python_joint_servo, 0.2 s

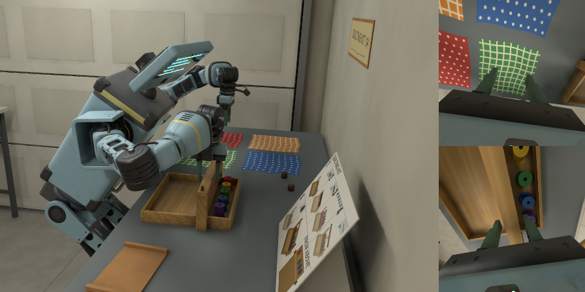R joints 129 59 -75 123 103 -105 -24, 424 -265 132, -1 0 -100, 100 -1 -1, 46. L joints 155 59 -97 119 -67 99 56, 422 274 182, -1 0 -100, -9 -100 0, 59. Torso joints 300. Base. Camera 601 -1490 662, -11 94 -32, 99 13 3
right.servo_j([2.244, 1.029, -1.313, 2.141, 1.795, -1.825, -0.413])
right.gripper.move(0.046)
left.servo_j([2.698, 1.035, -1.700, 2.079, -1.165, 1.732, 0.973])
left.gripper.move(0.059)
torso.move(0.300)
base.move(0.000, 0.000, 0.000)

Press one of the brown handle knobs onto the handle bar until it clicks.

right.servo_j([2.245, 1.028, -1.312, 2.140, 1.795, -1.826, -0.413])
